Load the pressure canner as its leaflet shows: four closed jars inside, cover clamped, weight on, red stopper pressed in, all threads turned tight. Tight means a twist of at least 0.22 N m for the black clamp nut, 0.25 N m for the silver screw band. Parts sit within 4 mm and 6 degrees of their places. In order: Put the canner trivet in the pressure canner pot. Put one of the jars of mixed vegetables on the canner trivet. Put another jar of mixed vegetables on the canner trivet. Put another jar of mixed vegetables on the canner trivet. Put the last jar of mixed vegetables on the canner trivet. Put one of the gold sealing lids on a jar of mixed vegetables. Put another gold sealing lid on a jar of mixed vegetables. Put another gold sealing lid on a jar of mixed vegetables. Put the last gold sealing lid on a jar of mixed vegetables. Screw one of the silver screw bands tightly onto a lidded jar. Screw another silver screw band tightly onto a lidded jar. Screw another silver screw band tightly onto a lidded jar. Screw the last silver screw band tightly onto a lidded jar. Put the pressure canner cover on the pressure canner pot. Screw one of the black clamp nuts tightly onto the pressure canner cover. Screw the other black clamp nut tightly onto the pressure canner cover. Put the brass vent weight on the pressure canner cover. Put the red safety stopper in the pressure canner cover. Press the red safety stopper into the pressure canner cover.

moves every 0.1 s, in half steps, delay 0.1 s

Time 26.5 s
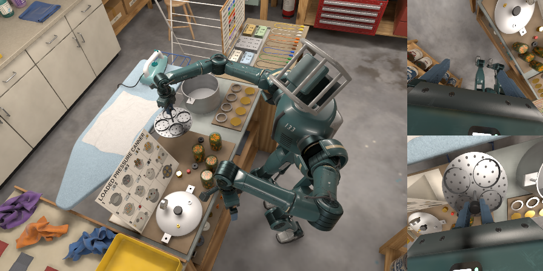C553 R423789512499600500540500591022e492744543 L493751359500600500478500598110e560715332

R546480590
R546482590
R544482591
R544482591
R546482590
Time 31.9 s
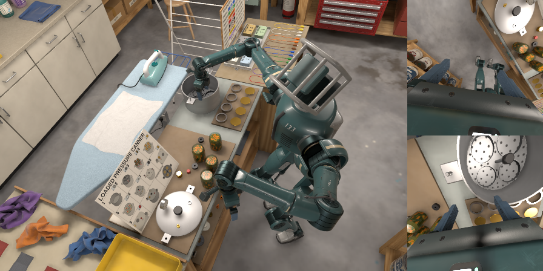C553 R465810554500600500540500592084e536754581 L493751359500600500478500598110e560715332

R520502399
R520504399
R520504399e457496482 Le500500500
R520502399e451494477
R517500400e445496471
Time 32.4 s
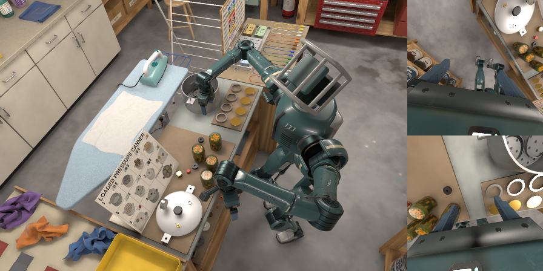C553 R471811526500600500540500592084e527754577 L493751359500600500478500598110e560715332

R520504399
R520504399
R520506404
R516520418499500502500
R512536435
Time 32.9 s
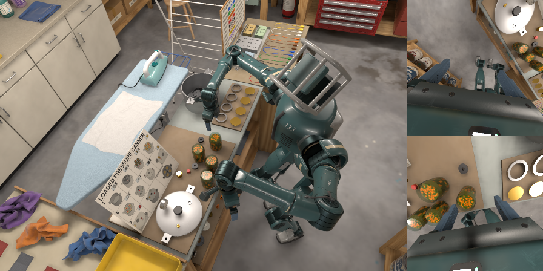C553 R477812499501600500540500592084e510754567 L493751359500600500478500598110e560715332

R509540463
R503534488e493508493
R500520500
hold
hold
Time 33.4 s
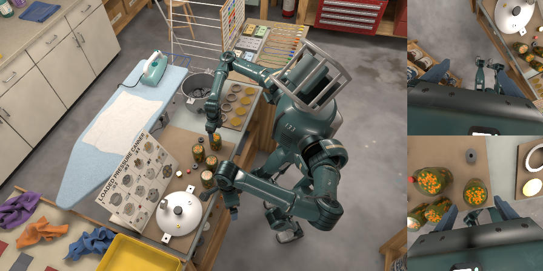C553 R478820490500600500540500592084e504757561 L493751359500600500478500598110e560715332

hold
hold
R498522503
R494542506
R497546505
R499538502
